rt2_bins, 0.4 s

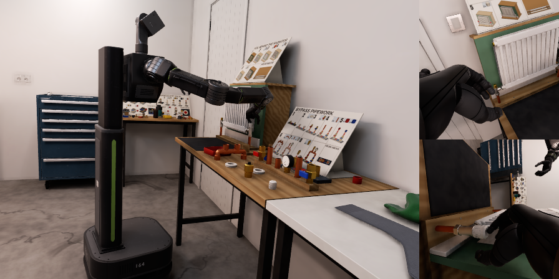R 593 -313 945, 54 21 -81, -32 95 3, 21, tips 12 16 104, 12 63 105, 5 36 62, -8 34 55, -18 33 50. L 447 230 1083, 10 -53 -84, -95 20 -24, 24, tips 13 -21 105, 18 -57 105, 3 -57 105, -11 -57 102, -23 -59 91. Base. Camera -428 -1483 1078, 53 83 -16, 85 -52 7

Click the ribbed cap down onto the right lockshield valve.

0 124 145 129 128 128 128 189 128 128 128 128 128 128 128 128 128 128 128 128 128 128 128 128 127 128 128 128 128 178 128 128 128 128 128 128 128 128 128 128 128 128 128 128 128 128 128 128
